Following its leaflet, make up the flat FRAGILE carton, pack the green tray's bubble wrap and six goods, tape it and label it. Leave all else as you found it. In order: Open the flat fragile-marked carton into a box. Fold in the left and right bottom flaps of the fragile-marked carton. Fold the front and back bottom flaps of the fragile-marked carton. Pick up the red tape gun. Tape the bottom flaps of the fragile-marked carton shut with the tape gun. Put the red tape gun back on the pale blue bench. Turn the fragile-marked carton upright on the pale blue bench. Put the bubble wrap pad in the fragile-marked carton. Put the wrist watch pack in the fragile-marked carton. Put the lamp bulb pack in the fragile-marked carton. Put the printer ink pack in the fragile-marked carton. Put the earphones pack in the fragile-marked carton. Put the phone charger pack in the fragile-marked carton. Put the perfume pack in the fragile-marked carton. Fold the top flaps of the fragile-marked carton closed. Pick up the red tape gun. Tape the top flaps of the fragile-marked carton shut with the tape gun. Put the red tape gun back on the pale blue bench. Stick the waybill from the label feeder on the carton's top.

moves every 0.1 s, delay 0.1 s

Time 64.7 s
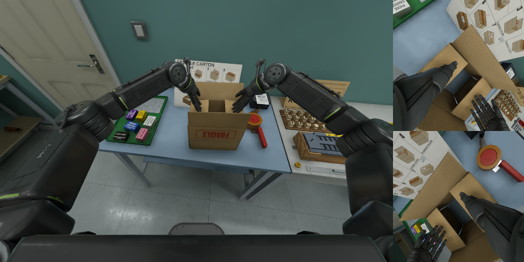C552 R530599368406531512533592523025t547587562i523621581m505629586r485622582l467603571e598568289 L512599369595531504531409474024t547413562i523380581m505372586r485378582l466397572e426568306 E500552

R500547501499505482500 L499546501500495517500m498500501
R505544501499506481500m497501499 L492544501500494519500
R504536500499505483500r500501499 L482536500501495518500r500502502
R498526498499504486500m497502497r500501499 L474526498501496514500m498496496e496498500
R486515495 L468515496m498496496r500501500
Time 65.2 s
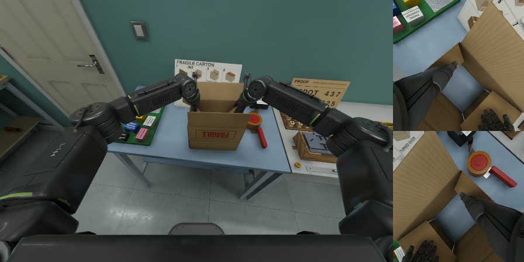C552 R530617369416552517555582519024t547587562i523621581m503627588r486621583l467603571e594570291 L510616370585552510553419476023t547413562i523380581m504376591r486380585l466397572e431570306 E500552

R475507493500501495500m499503496r499501498 L464507494r500498497
R467502493m499503497 L461503493500499502500m498496496
R463499493r499502497 L461500493m499496495
R462494493500500502500m500504496r499501498 L467495493499501498500m499496495
R463487493501499506500m500504495 L477487493499502494500m499496495
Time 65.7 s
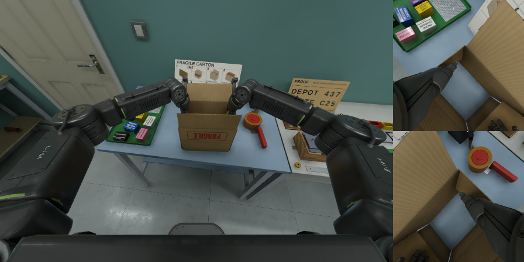C552 R520620367420557518559578518024t547587562i523621581m502628587r485622582l467603571e589571295 L497620368581557512558422476024t547413562i522381582m503372588r485379583l466397572e422570304 E500552

R466470494501497511500m501503495r500500499e492495506 L493470493499503488500i500498498m499496494r500499499
R472453495501496515500m501500499 L506453494500504485500i500499499m500496494
R480438497501496516500m501503496r501500501 L511438495500504485500m501496495e492483501
R488434497500496513500m501500499r501499502 L510434496500504487500i500501501
R494449498500497509500m500502498r500500501 L506449498m501498498
